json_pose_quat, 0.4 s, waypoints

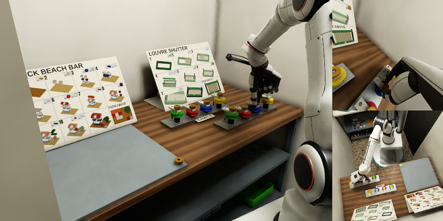R 614 -369 893, 0 -1 -100, 37 -93 1, 9, tips 19 45 177, 24 88 178, 9 63 99, -14 59 88, -31 58 80. Base. Camera -155 471 1330, 81 -41 -41, -45 -89 -1
{"arm": {"position": [0.614, -0.369, 0.893], "rotation": [0.003, 0.982, 0.186, 0.001], "gripper": 0.009, "thumb": [0.019, 0.045, 0.177], "index": [0.024, 0.088, 0.178], "middle": [0.009, 0.063, 0.099], "ring": [-0.014, 0.059, 0.088], "little": [-0.031, 0.058, 0.080]}, "base": [0.000, 0.000, 0.000]}

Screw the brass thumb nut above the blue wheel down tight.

{"arm": {"rotation": [0.002, 0.983, 0.186, 0.000], "gripper": 0.016, "thumb": [0.019, 0.041, 0.177], "index": [0.024, 0.093, 0.178], "middle": [0.009, 0.063, 0.098], "little": [-0.030, 0.058, 0.080]}}
